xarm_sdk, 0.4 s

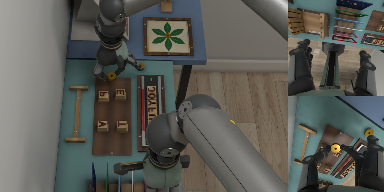R 563 -467 66, 0 -1 -100, -89 -47 0, 23, tips 0 -22 145, 23 85 142, 0 19 146, -23 85 142. L 484 -28 251, 0 0 -100, 0 -100 0, 126, tips 0 76 145, 23 -74 147, 0 -74 147, -23 -74 147. Base. Camera 597 361 1214, -9 -54 -84, -99 9 5
right.set_servo_cartesian([563.1, -466.7, 65.6, 179.9, -0.5, -62.3])
right.set_gripper_position(155)
right.move_thumb(0.0, -22.1, 144.7)
right.move_index(23.0, 85.3, 142.0)
right.move_middle(0.0, 18.6, 146.0)
right.move_ring(-23.0, 84.8, 142.2)
left.set_servo_cartesian([484.1, -27.7, 250.9, -179.9, 0.1, 0.0])
left.set_gripper_position(850)
left.move_thumb(0.0, 75.7, 144.9)
left.move_index(23.0, -74.1, 146.5)
left.move_middle(0.0, -74.1, 146.5)
left.move_ring(-23.0, -74.1, 146.5)
base.move(0.0, 0.0, 0.0)

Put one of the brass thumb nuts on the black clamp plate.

right.set_servo_cartesian([513.5, -373.1, 64.8, 179.4, -0.5, -52.1])
right.set_gripper_position(54)
right.move_thumb(0.0, -16.2, 142.6)
right.move_index(23.0, 83.4, 142.6)
right.move_middle(0.0, 10.7, 143.0)
right.move_ring(-23.0, 79.0, 145.0)
left.set_servo_cartesian([484.7, -28.0, 250.6, -179.9, 0.2, 0.0])
